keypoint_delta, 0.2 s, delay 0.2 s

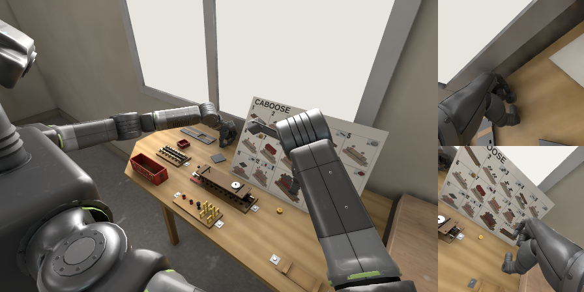R 183 389 397, 0 100 0, 65 0 76, 23, tips 16 20 106, 16 74 107, 6 43 74, -10 40 66, -22 39 60. L 22 589 870, 0 100 0, -65 0 -76, 18, tips 17 -23 106, 17 -70 108, 6 -43 74, -10 -40 66, -21 -39 60. Base. Camera 586, -2 56 82, 100 3 0

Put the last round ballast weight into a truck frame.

R500500500497500496503500503t500500500i500500500m500500500r500500500l500500500 L500501500505500506496500495t500496500i500506500m500500499r500500500l500500499 B500500500
